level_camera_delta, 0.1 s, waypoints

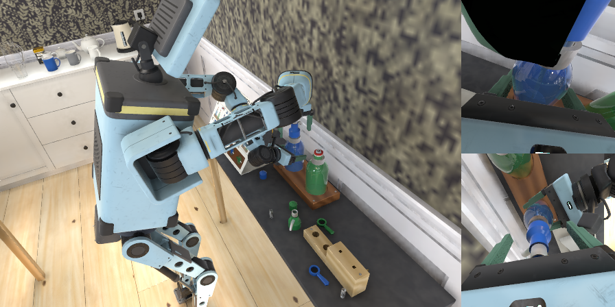R 180 726 1063, 0 100 0, -97 0 -25, 110. L 185 839 1068, 75 40 53, 57 1 -82, 83. Base. Camera 941, -7 61 79, 99 11 0

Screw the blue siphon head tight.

R499500500500423500500 L500499499500500501490 B501500500
